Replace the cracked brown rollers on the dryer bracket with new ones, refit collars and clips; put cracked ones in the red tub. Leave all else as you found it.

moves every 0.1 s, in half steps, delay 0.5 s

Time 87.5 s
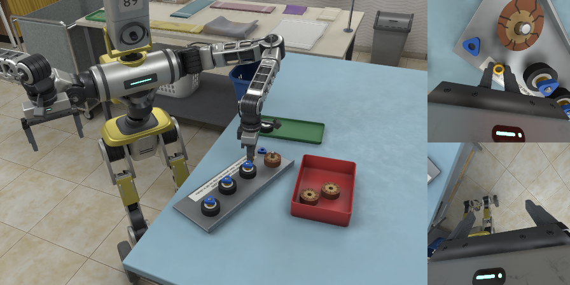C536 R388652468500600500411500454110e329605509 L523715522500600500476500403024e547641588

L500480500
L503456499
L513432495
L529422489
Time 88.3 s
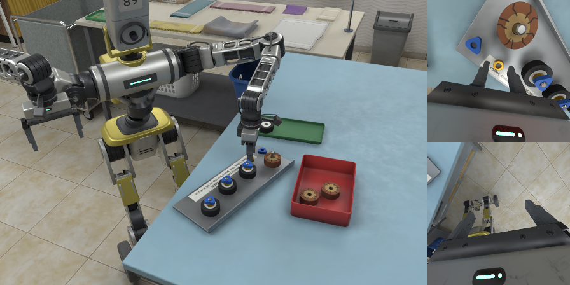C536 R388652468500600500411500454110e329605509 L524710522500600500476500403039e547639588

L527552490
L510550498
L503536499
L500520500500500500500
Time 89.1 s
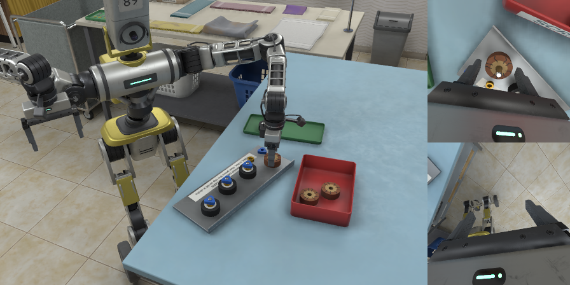C536 R388652468500600500411500454110e329605509 L541711515500600500476500403073e546640585

L500500500500500500460
L500500500500500500460
L500500500500500500490
L500500500500500500490
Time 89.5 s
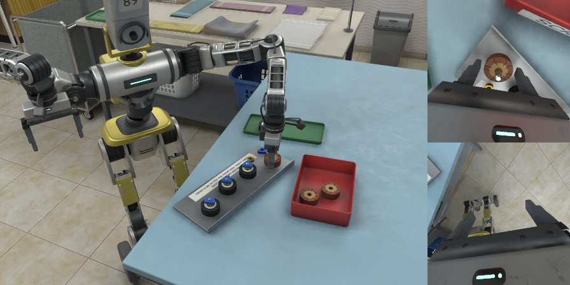C536 R388652468500600500411500454110e329605509 L541712515500600500476500403073e546640585

L500500500500500500490
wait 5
L500482500
L500462500
L500446500
L501442498
L512442493
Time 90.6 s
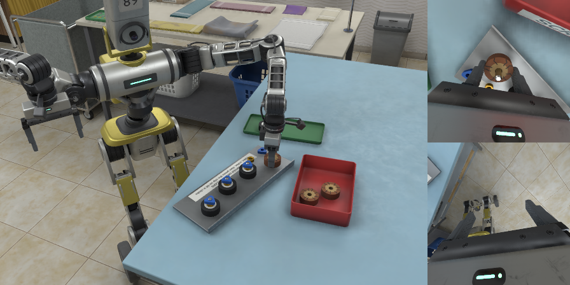C536 R388652468500600500411500454110e329605509 L541712515500600500476500403056e546640585

L526448483
L549464466e491482467
L569482451e487486448
L583494441500498500500
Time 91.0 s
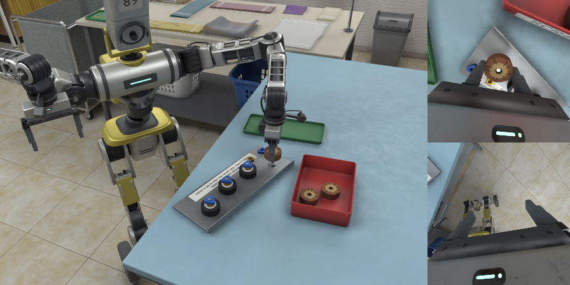C536 R388652468500600500411500454110e329605509 L541703515500600500476500403056e546638586

L588502440
L581514445
L571526452499498497500
L549546466
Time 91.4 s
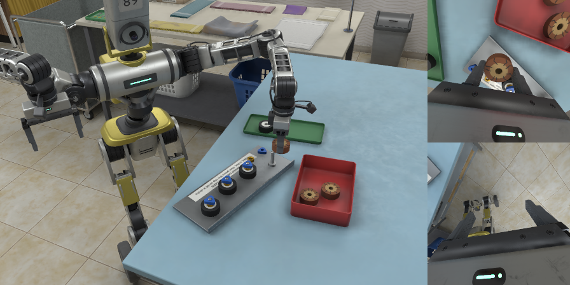C536 R388652468500600500411500454110e329605509 L551693508499600500476500403056e544634579

L526570481
L511582494
L504578497
L501556498
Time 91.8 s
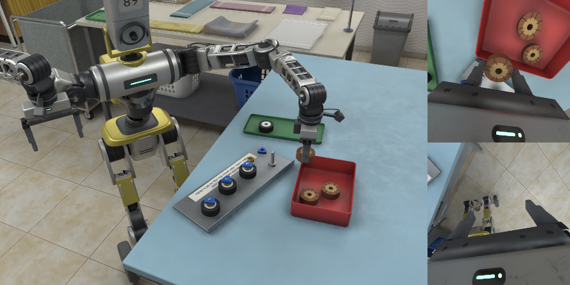C536 R388652468500600500411500454110e329605509 L566695497499600500477500403056e540637566

L500532500500500500514
L499514502
hold
hold
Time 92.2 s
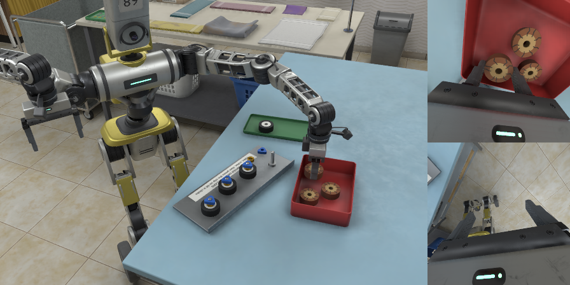C536 R388652468500600500411500454110e329605509 L572712493500600500478500403056e537648556

hold
hold
L500478500
L500452500
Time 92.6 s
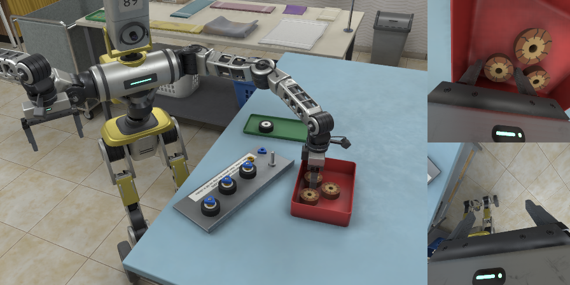C536 R388652468500600500411500454110e329605509 L572716493500600500478500403070e537650556

L498426504
L495414515
L485432542
L475458568e533458595
L467478589
L461490599500500500504
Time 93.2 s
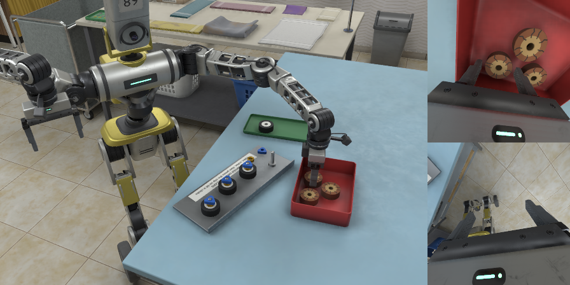C536 R388652468500600500411500454110e329605509 L572709494500600500477500403070e537645557

L458498604
L457500606
L459502607
L459502607
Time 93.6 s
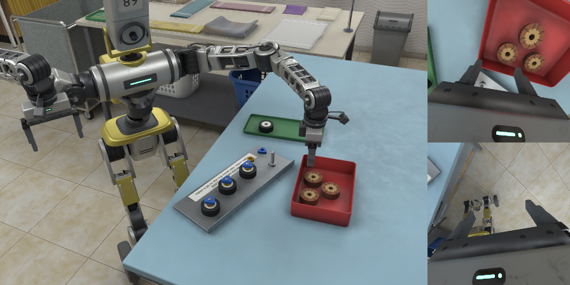C536 R388652468500600500411500454110e329605509 L568696504500600500478500403070e544637575

L459502607
L459502607
L459504607
L459506607
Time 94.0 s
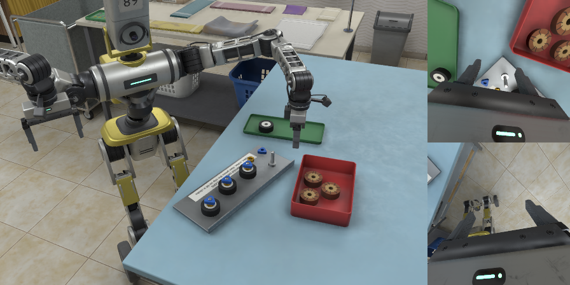C536 R388652468500600500411500454110e329605509 L559695527501600499477500403074e547640601

L462516601e450570583
L466530592
L474536565
L486534535e471514533
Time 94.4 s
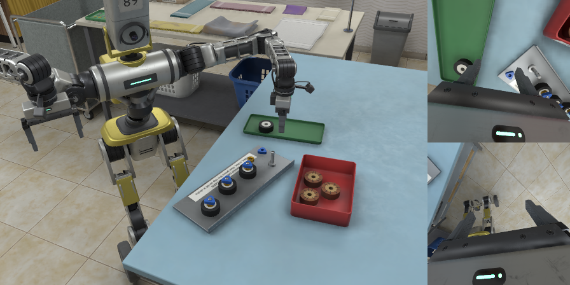C536 R388652468500600500411500454110e329605509 L552696547501600499477499403074e544648619

L496524514
L500514504
hold
L500502500
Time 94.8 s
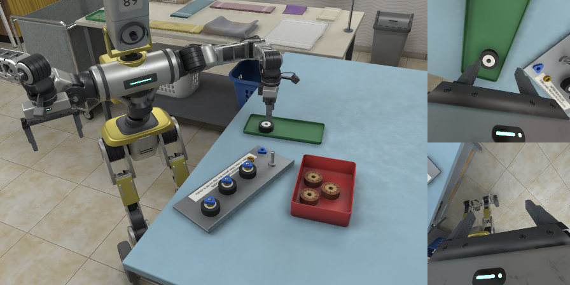C536 R388652468500600500411500454110e329605509 L543700570501600499478499403074e531665640

hold
hold
L500518500
L500534500
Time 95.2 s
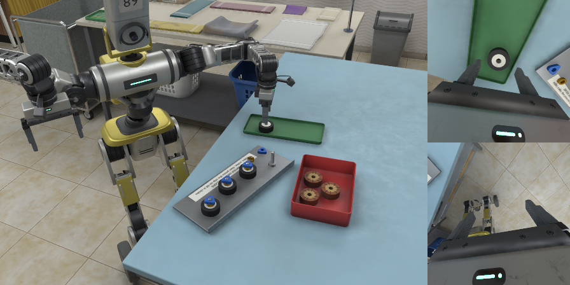C536 R388652468500600500411500454110e329605509 L542704573500600500478500403074e529665643

L500542500
L500542500
L500530500
L500516500
L500506500
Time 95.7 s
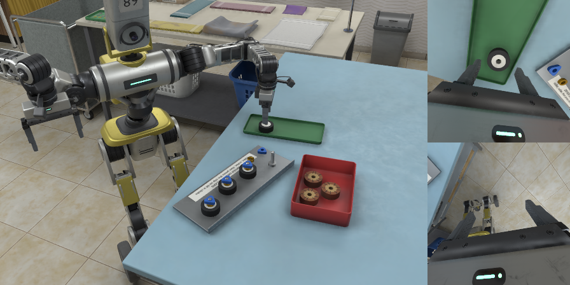C536 R388652468500600500411500454110e329605509 L542707573500600500478500403074e529665643

L500502500
hold
L500500500500500500460
L500500500500500500460
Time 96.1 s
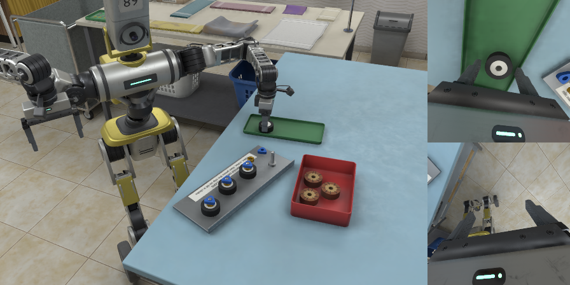C536 R388652468500600500411500454110e329605509 L542714573500600500478500403074e528664644

L500500500500500500460
L500500500500500500490
L500500500500500500490
L500500500500500500490
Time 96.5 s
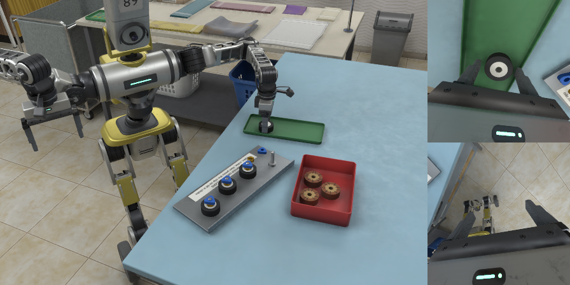C536 R388652468500600500411500454110e329605509 L542715573500600500478500403074e528664644

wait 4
L500480500
L500458500e503504495
L501436494e511502485
L499424484e523490473
L501428461
L501440436
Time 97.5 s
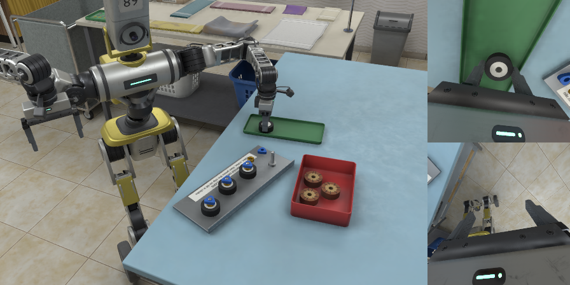C536 R388652468500600500411500454110e329605509 L542715573500600500478500403057e528664644

L500458416
L500474405
L500488401
L499496398
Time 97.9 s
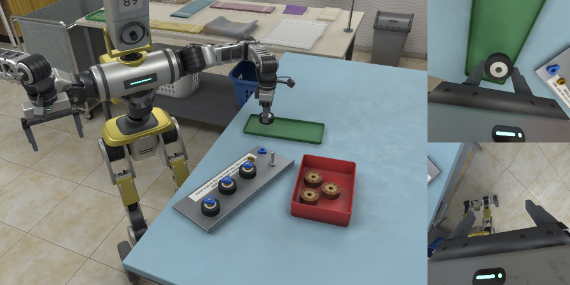C536 R388652468500600500411500454110e329605509 L542702571500600500478500403057e531664641

L500500396
L499502398e514454405
L500506401
L502510406
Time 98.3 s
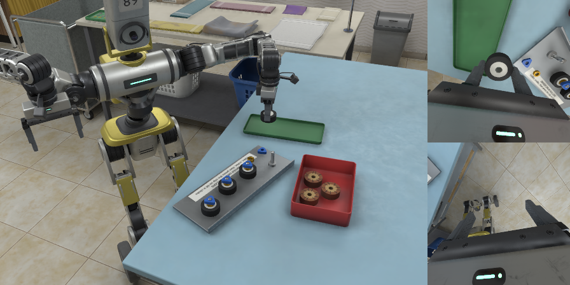C536 R388652468500600500411500454110e329605509 L542693555500600500478500403057e542652625

L501516428
L501518450
L501514474
L501510489
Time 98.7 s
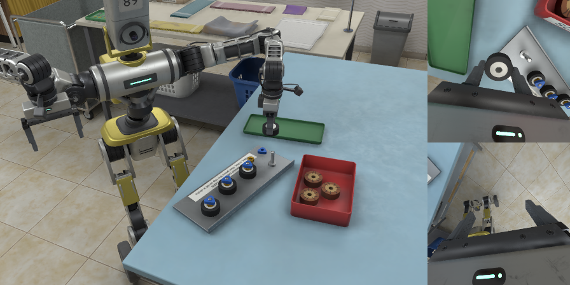C536 R388652468500600500411500454110e329605509 L541692532500600501478501403057e547641604

hold
L502502501
hold
hold
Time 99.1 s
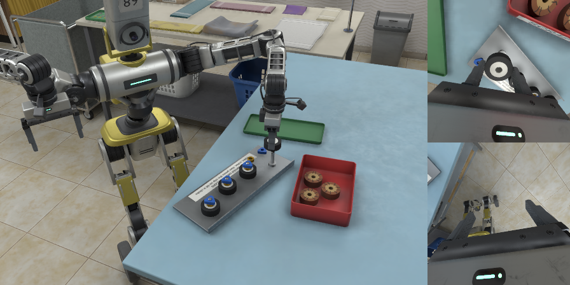C536 R388652468500600500411500454110e329605509 L541695516500600500478500403057e546637588

L500508500
L500518500
L499528502
L499536502
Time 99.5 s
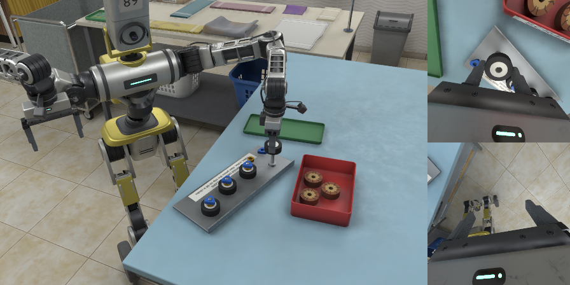C536 R388652468500600500411500454110e329605509 L541697515500600500478500403057e546637587

L500544500
L500546500
L500536500
L500522500
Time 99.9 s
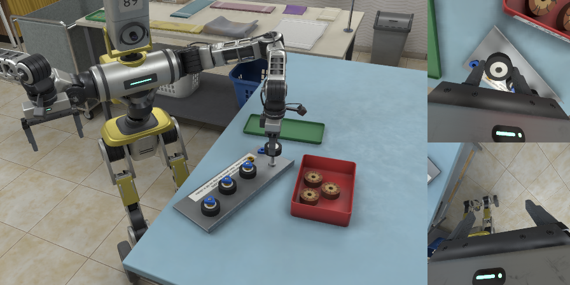C536 R388652468500600500411500454110e329605509 L541699515500600500478500403057e546638587

L500508500
L500502500
hold
hold
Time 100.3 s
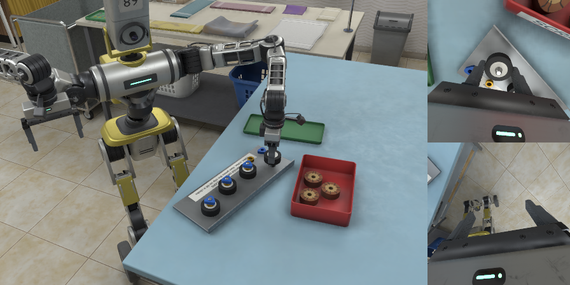C536 R388652468500600500411500454110e329605509 L541709515500600500478500403057e547641586

L500500500502500501517
hold
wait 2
L500490500
L500472500e498484504
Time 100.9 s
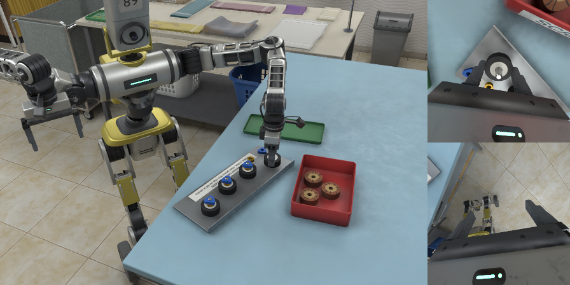C536 R388652468500600500411500454110e329605509 L541711515500600500478500403057e547642586

L495456502
L487448505
L467456513500502500500
L438474524
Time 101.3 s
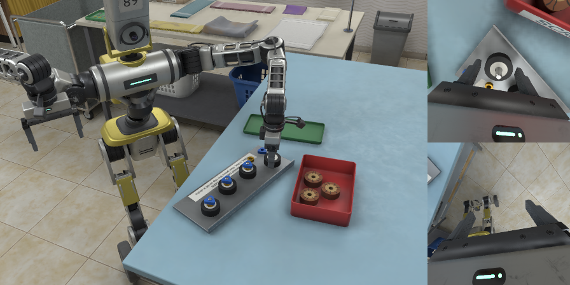C536 R388652468500600500411500454110e329605509 L541711515500600501477501403074e547642586

L425504529500502500466
L433536526
L455548516
L479542508
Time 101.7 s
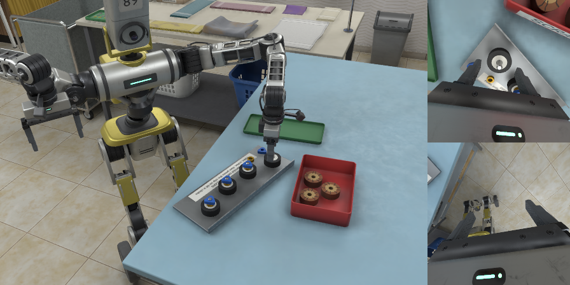C536 R388652468500600500411500454110e329605509 L540702515500600500477500403074e546639587

L493528501
L499516502e499498497
L500508500
hold
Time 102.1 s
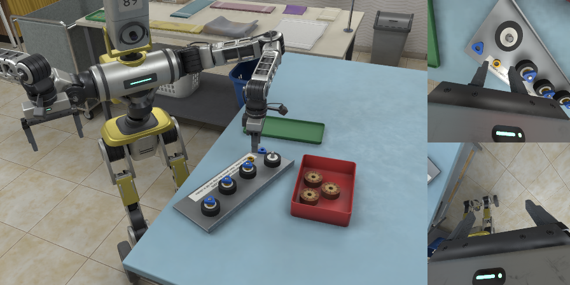C536 R388652468500600500411500454110e329605509 L525704521500600500476500403040e547640589

hold
hold
L500518500
L498534499
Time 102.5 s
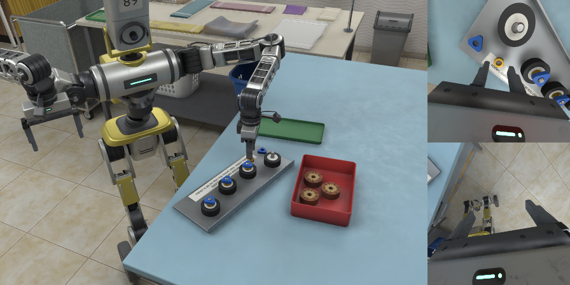C536 R388652468500600500411500454110e329605509 L523709522500600500476500403040e547640589

L498532499
L500520500
L500510500
hold
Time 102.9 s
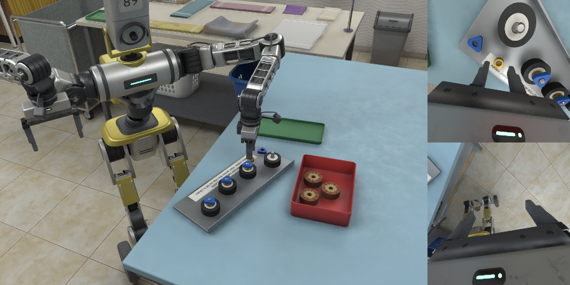C536 R388652468500600500411500454110e329605509 L523710522500600500476500403040e547640589

hold
L500500500500500500460
hold
hold
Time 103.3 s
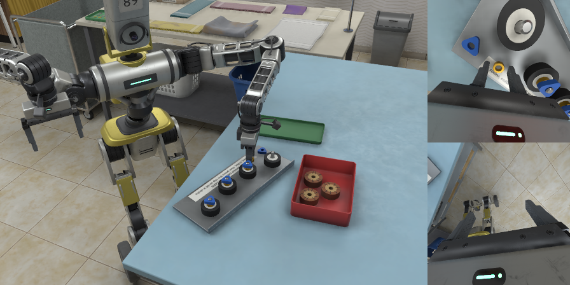C536 R388652468500600500411500454110e329605509 L523716522500600500476500403040e547642587

hold
hold
hold
L500480500
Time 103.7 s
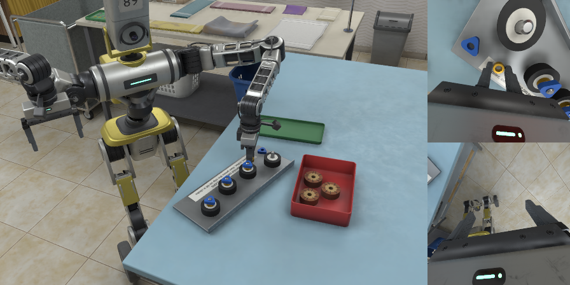C536 R388652468500600500411500454110e329605509 L523716522500600500476500403023e547643587

L502456501
L511434496
L524424491
L551442480
L573468472e497488492
L569488475e498492490
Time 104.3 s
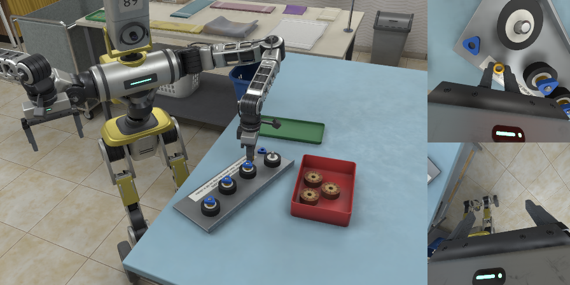C536 R388652468500600500411500454110e329605509 L523713522500600500476500403022e547642588

L553498481
L532504488
L516504494
hold
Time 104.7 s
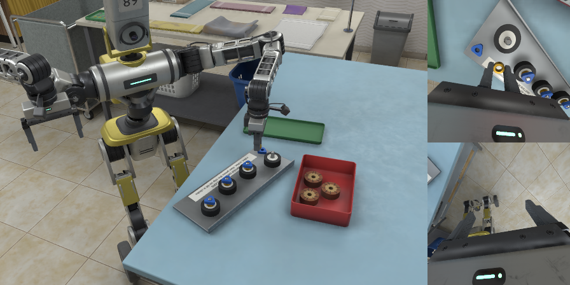C536 R388652468500600500411500454110e329605509 L533700518499600500476500403022e546638588

L500502500
hold
hold
L500508500
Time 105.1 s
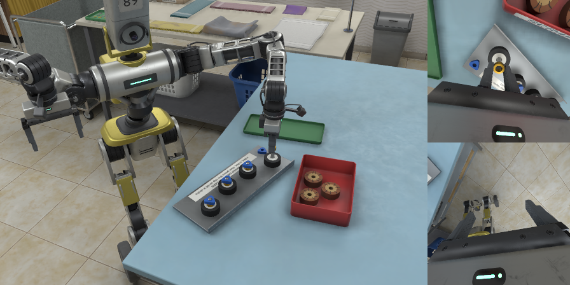C536 R388652468500600500411500454110e329605509 L541699515500600500476500403022e546638587

L497518501
L497528501
L500530500
L500528500
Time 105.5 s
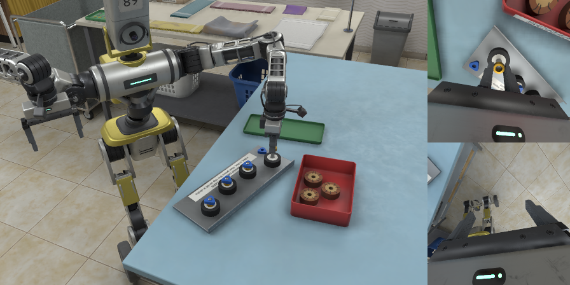C536 R388652468500600500411500454110e329605509 L541700515500600500476500403022e546638587

L500518500
L500510500
hold
hold
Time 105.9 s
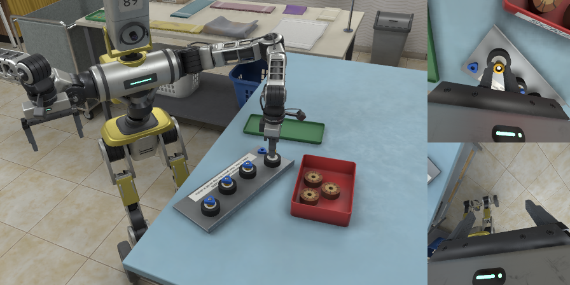C536 R388652468500600500411500454110e329605509 L541705515500600501476501403022e547640586

L500502500500500500517
hold
hold
hold
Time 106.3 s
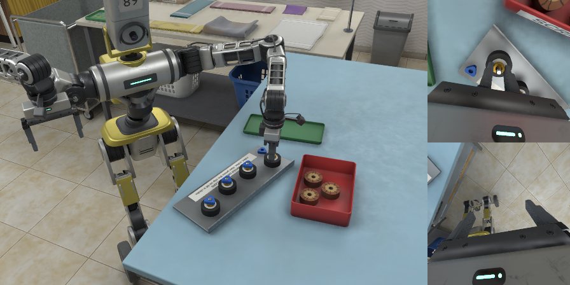C536 R388652468500600500411500454110e329605509 L541708515500600500476500403022e547641586

L500486500
L500466500
L494456517
L483462550
L476486575
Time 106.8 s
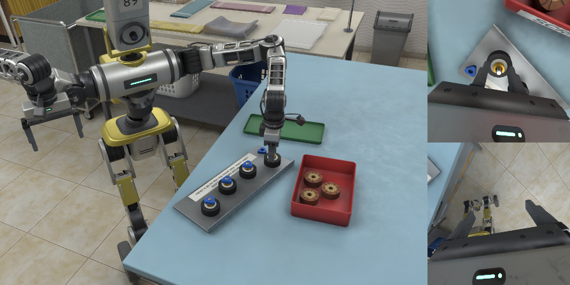C536 R388652468500600500411500454110e329605509 L541708515500600500476500403039e547641586

L472518584
L478540567500500500506
L488546536e498514532
L494538513
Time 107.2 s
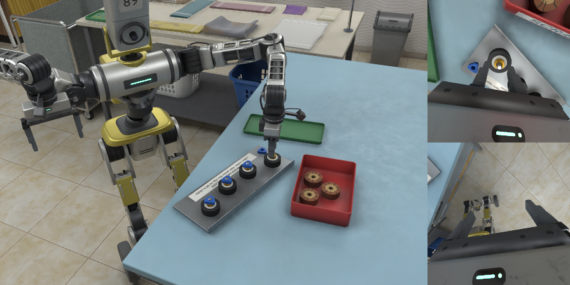C536 R388652468500600500411500454110e329605509 L540702516500600500476500403039e547640588

L498522504
L499510502
L500504500
hold
